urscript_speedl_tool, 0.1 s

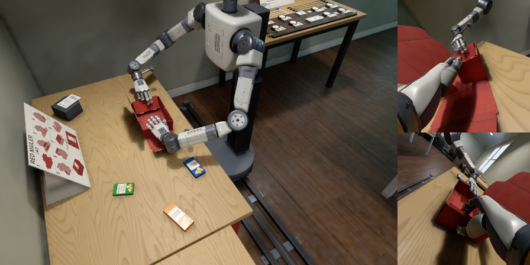R -313 986 1246, 15 93 -33, 40 -36 -84, 32, tips 15 27 124, 24 73 125, 6 73 125, -10 40 65, -21 39 60. L -214 1028 1023, -20 85 48, 50 51 -70, 28, tips 49 -105 75, 27 -143 97, 4 -154 102, -18 -145 97, -40 -123 85. Base. Camera 1041, -1 71 71, 100 1 0

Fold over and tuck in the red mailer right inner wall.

speedl(in_tool([0.000, 0.000, 0.000, 0.00, 0.00, 0.00]), a=5) # right
rq_move(178) # right
set_thumb([0.000, 0.000, 0.000]) # right
set_index([0.001, 0.010, 0.001]) # right
set_middle([0.000, 0.000, 0.000]) # right
set_ring([0.000, 0.000, 0.000]) # right
set_little([0.000, 0.000, 0.000]) # right
speedl(in_tool([0.000, 0.000, 0.000, 0.00, 0.00, 0.00]), a=5) # left
rq_move(179) # left
set_thumb([0.000, 0.000, 0.000]) # left
set_index([0.000, 0.000, 0.000]) # left
set_middle([0.000, 0.000, 0.000]) # left
set_ring([0.000, 0.000, 0.000]) # left
set_little([0.000, 0.000, 0.000]) # left
set_base([0.000, 0.000, 0.00])
